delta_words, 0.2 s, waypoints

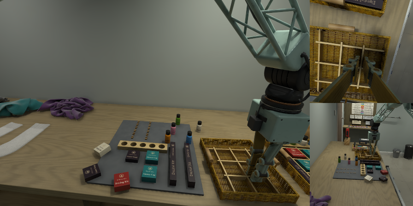R 339 404 380, 0 100 0, -4 0 -100, 13. Base. Camera 442, 1 39 92, 100 -2 0

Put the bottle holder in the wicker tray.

R up 4 tipaway 0 open 6
